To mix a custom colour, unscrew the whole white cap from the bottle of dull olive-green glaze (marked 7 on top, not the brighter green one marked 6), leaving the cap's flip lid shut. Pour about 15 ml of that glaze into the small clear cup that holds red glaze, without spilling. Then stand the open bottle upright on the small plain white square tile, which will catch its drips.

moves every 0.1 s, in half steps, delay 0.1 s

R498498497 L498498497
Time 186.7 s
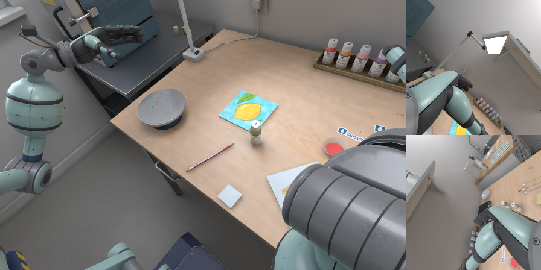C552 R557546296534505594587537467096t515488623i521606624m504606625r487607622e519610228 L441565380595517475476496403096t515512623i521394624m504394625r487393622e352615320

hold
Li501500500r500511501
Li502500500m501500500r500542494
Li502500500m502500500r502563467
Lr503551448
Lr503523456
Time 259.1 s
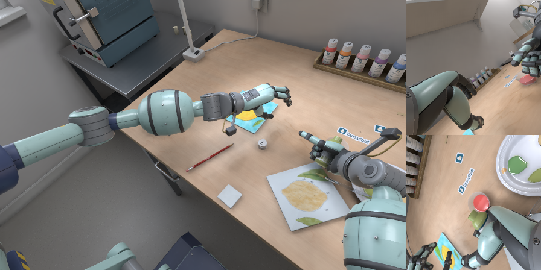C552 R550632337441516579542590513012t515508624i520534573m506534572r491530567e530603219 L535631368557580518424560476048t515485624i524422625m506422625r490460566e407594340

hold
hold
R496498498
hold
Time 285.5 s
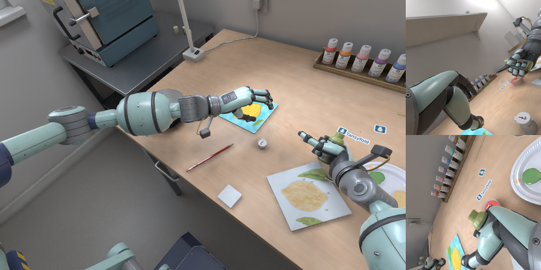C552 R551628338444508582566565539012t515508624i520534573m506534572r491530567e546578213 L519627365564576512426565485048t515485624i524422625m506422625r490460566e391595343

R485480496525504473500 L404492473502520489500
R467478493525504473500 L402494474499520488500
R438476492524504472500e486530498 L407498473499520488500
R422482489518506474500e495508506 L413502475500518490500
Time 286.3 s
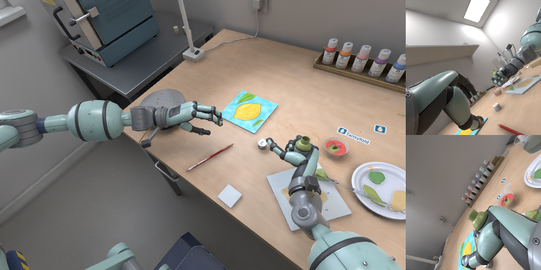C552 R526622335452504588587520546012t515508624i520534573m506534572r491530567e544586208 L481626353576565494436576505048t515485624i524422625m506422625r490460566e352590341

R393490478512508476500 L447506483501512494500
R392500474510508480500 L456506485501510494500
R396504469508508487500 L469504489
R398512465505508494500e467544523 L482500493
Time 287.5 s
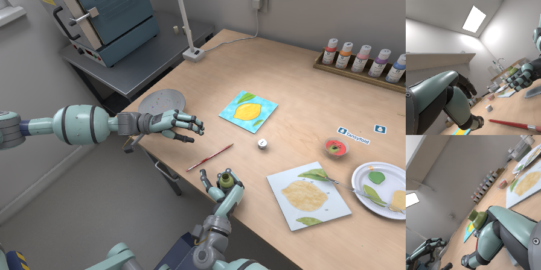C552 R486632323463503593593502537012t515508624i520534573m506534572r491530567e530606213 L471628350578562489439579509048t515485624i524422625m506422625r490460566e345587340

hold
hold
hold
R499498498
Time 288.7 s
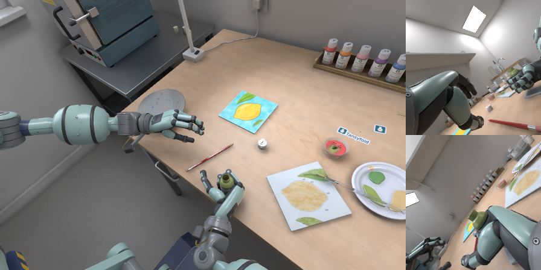C552 R486633323463503593593502537012t515508624i520534573m506534572r491530567e529606213 L471628350578562489439579509048t515485624i524422625m506422625r490460566e345587340

R500512500
R500514500502500499500
R500512500
R499510498
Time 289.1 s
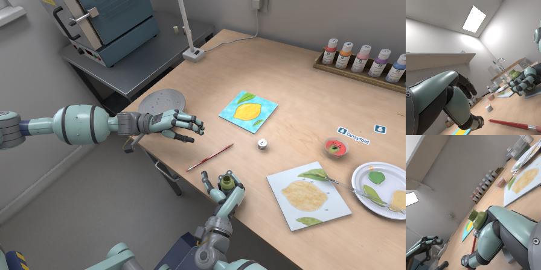C552 R487636323463503593593501537012t515508624i520534573m506534572r491530567e529607213 L471628350578562489439579509048t515485624i524422625m506422625r490460566e345587340

R498506497
hold
hold
R499504498
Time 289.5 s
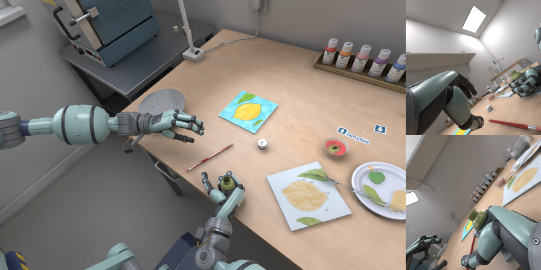C552 R487636323463503593593501537012t515508624i520534573m506534572r491531567e528608213 L471628350578562489439579509048t515485624i524422625m506422625r490460566e345587340

hold
hold
R499502498501500502500
hold
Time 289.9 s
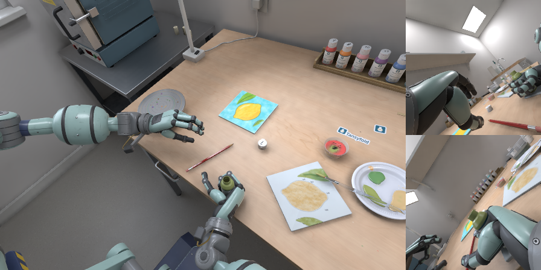C552 R487636323463503593593501537012t515508624i520534573m506534572r491531567e528608213 L471628350578562489439579509048t515485624i524422625m506422625r490460566e345587340

hold
hold
hold
hold
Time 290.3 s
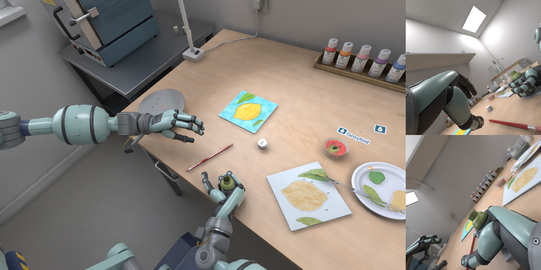C552 R487636323463503593593501537012t515508624i520534573m506534572r491531567e528608213 L471628350578562489439579509048t515485624i524422625m506422625r490460566e345587340

hold
hold
hold
Ri500498508m500500512r500501512
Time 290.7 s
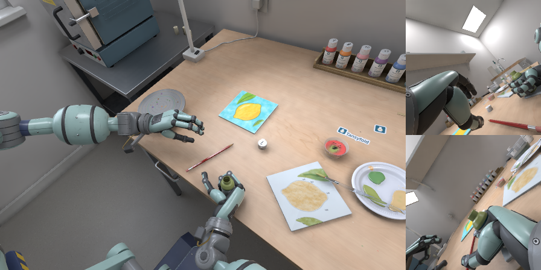C552 R487636323463503593593501537012t515508624i520534573m506534572r491531567e528608213 L471628350578562489439579509048t515485624i524422625m506422625r490460566e345587340

Ri501499509m500505517r499505517
Ri502508516m500507518r498506517
Ri501510517m499511518r498510517
R498500497i500512516m499513517r499512516
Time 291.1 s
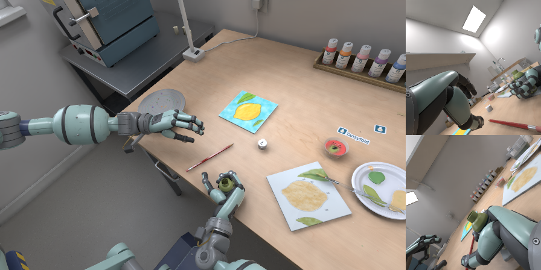C552 R487637323463503593593501537018t515508624i521540590m506541593r489537587e528608213 L471628350578562489439579509048t515485624i524422625m506422625r490460566e345587340

Ri500514515m499515516r500514515
Ri500517513m500518514r500517514
Ri500518512m500520512r500519512
Ri500514509m500522510r499520510
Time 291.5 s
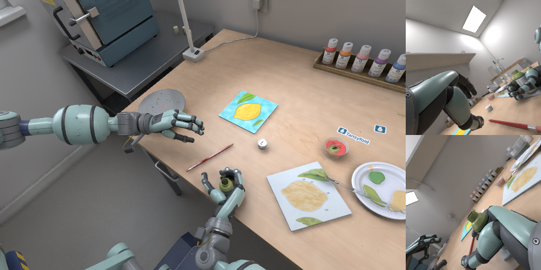C552 R486637323463503593593501537038t515507624i521559608m505562613r489557607e528608213 L471628350578562489439579509048t515485624i524422625m506422625r490460566e345587340

Ri500510507m499523508r499522508
Ri500508506m499518506r499518506
Ri500507506m499514505r499513505
Ri500507505m500510504r500509504
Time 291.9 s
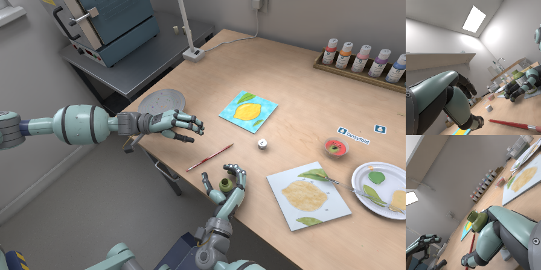C552 R486637323463503593593501537057t515508624i521571617m504587623r488581617e528608213 L471628350578562489439579509048t515485624i524422625m506422625r490460566e345587340

Ri500507504r500508504
Ri500508504r500508503
Ri500508503r500508502
Ri500508503
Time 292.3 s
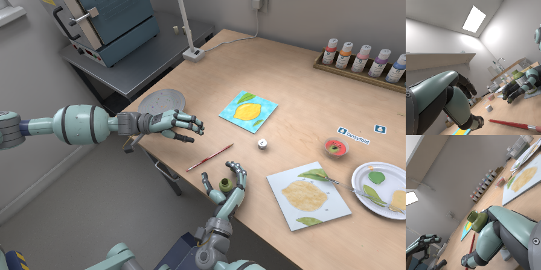C552 R486637323463503593593501537064t515507624i521580622m504593625r488590621e528608213 L471628350578562489439579509048t515485624i524422625m506422625r490460566e345587340

Rt500498500i500506502m500495500r500497500
R501494494t500495500i500507502m500498500r500498500
R501490492t500492500i500508501m500503500r500503500
R505486484t500490500i500510500m500508500r500508500
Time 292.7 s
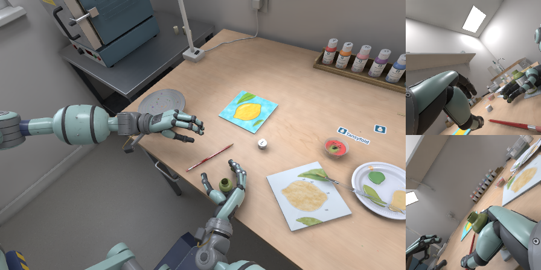C552 R487636322463503593593501537074t514503624i521591626m504591625r488592621e529607212 L471628350578562489439579509048t515485624i524422625m506422625r490460566e345587340

R508480474t501490500i500509500m500509500r500509500
R512470463e524478479
R516460455
R522450443
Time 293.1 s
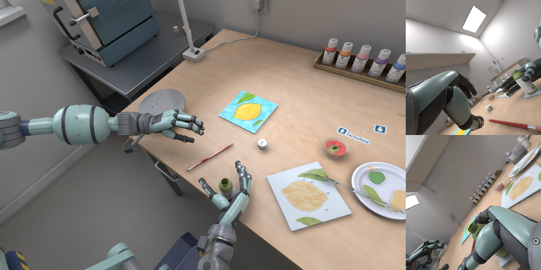C552 R489632317463502593593501537092t515493624i521600625m504600625r488601621e532605208 L471628350578562489439579509048t515485624i524422625m506422625r490460566e345587340

R526440435499502498500
R532436436493506498500
R535442443488512497500e533450457
R533452457485514494500e527456477
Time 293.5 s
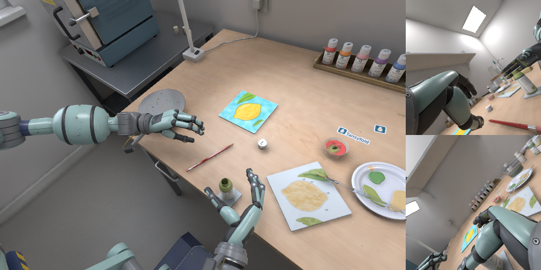C552 R497618303468508594595502532093t515493624i521600626m504600625r488601621e540595194 L471627350578562489439579509048t515485624i524422625m506422625r490460566e345587340

R528464474484516492500
R522474483484514495500
R519476485486512495500
R516480488489510496500
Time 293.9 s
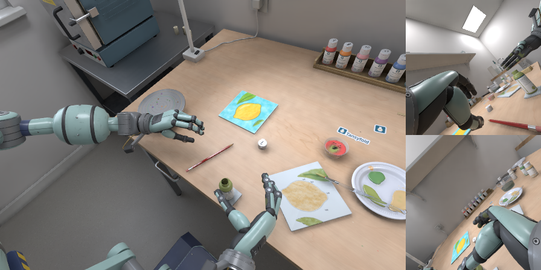C552 R503612299478520596597501522093t515493624i521600626m504600625r488601621e543590191 L471628350578562489439579509048t515485624i524422625m506422625r490460566e345587340

R512484489492508496500
R505490494496504498500
R500496497497502500500
hold
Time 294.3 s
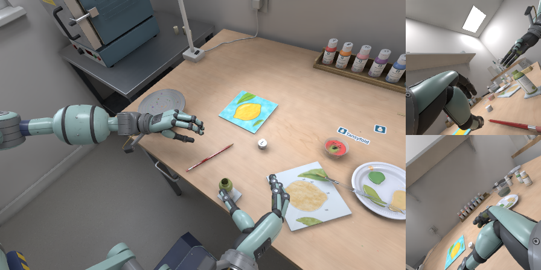C552 R505610297482524595598500519093t515493624i521600626m504600625r488601621e544588191 L471628350578562489439579509048t515485624i524422625m506422625r490460566e345587340

hold
hold
hold
R497502500
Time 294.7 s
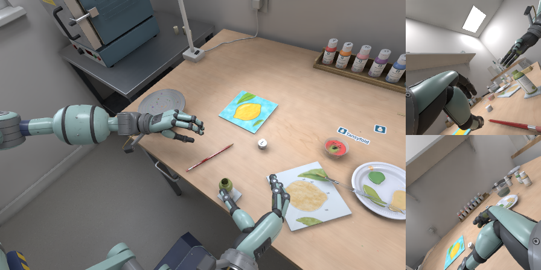C552 R505610297482524595598500518093t515493624i521600626m504600625r488601621e544588191 L471628350578562489439579509048t515485624i524422625m506422625r490460566e345587340

R496502498
R496500498
hold
hold
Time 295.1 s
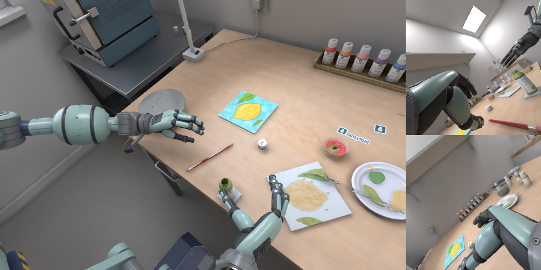C552 R504611297482524595598500518093t515493624i521600626m504600625r488601621e544589192 L471628350578562489439579509048t515485624i524422625m506422625r490460566e345587340

hold
hold
hold
hold
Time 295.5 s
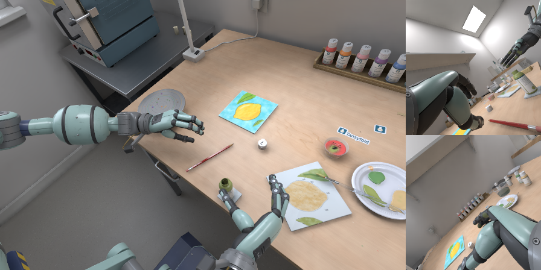C552 R504611297482524595598500518093t515493624i521600626m504600625r488601621e544589192 L471628350578562489439579509048t515485624i524422625m506422625r490460566e345587340

hold
hold
hold
hold
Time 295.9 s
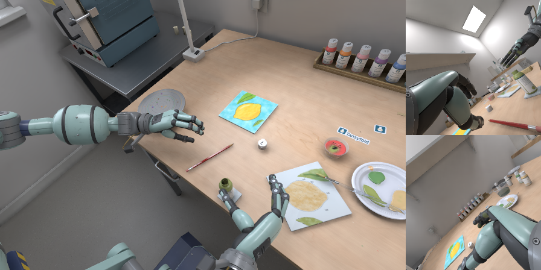C552 R504611297482524595598500518093t515493624i521600626m504600625r488601621e544589192 L471628350578562489439579509048t515485624i524422625m506422625r490460566e345587340

hold
hold
hold
hold
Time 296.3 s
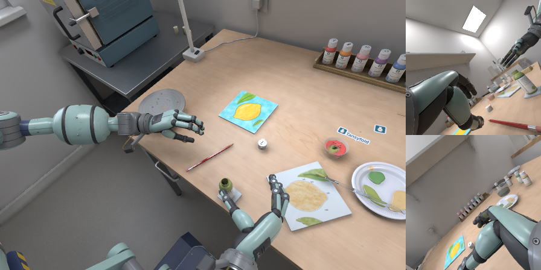C552 R504611297482524595598500518093t515493624i521600626m504600625r488601621e544589192 L471628350578562489439579509048t515485624i524422625m506422625r490460566e345587340

done
